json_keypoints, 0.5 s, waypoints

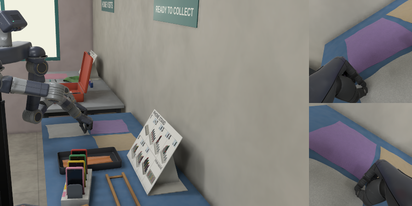R 356 288 17, -7 16 -99, 87 50 2, 0, tips 11 36 123, 18 41 122, 6 43 68, -10 40 61, -21 39 55. L 253 457 17, 10 -14 -98, -87 -50 -2, 0, tips 15 -32 125, 18 -44 123, 6 -43 74, -10 -40 66, -21 -39 59. Base. Camera 1176 -1644 820, -19 94 -28, 98 21 4
{"right": {"points": [364.0, 268.8, 135.4, 347.0, 282.7, 17.0, 364.4, 292.6, 17.4], "thumb": [10.9, 36.2, 123.0], "index": [18.5, 40.8, 121.9], "middle": [6.3, 43.4, 68.2], "ring": [-9.7, 39.8, 60.5], "little": [-20.7, 39.4, 54.8]}, "left": {"points": [240.5, 473.7, 134.9, 243.9, 451.6, 16.6, 261.3, 461.5, 16.9], "thumb": [14.8, -31.7, 124.5], "index": [17.9, -44.0, 123.1], "middle": [6.3, -43.3, 73.9], "ring": [-9.8, -39.8, 65.7], "little": [-21.2, -39.0, 59.5]}, "base": [0.0, 0.0, 0.000]}

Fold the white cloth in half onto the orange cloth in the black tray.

{"right": {"points": [364.2, 268.7, 140.1, 345.1, 281.1, 21.8, 362.4, 291.2, 21.8], "thumb": [17.0, 58.4, 113.4], "index": [21.8, 27.4, 113.5], "middle": [6.3, 43.5, 62.3], "ring": [-9.6, 40.6, 56.9], "little": [-21.0, 40.4, 52.1]}, "left": {"points": [239.8, 473.5, 138.9, 241.2, 450.1, 20.8, 258.6, 460.0, 20.7], "thumb": [15.6, -41.3, 124.9], "index": [16.6, -52.3, 125.6], "middle": [6.3, -43.3, 74.0], "ring": [-9.8, -39.8, 65.8], "little": [-20.9, -39.1, 59.6]}}
